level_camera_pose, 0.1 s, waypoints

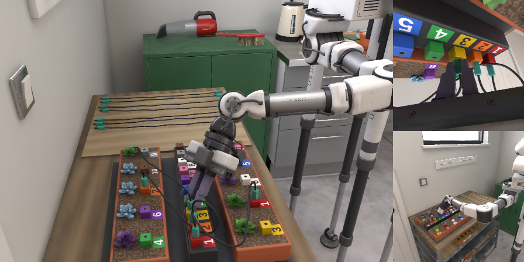R -11 514 616, -40 77 -50, 77 -1 -63, 11. Base. Camera 609, -1 48 87, 100 1 0
R497629404460577450577499437011 B500500500

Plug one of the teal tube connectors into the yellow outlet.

R497628404459576450577499436024 B501500500
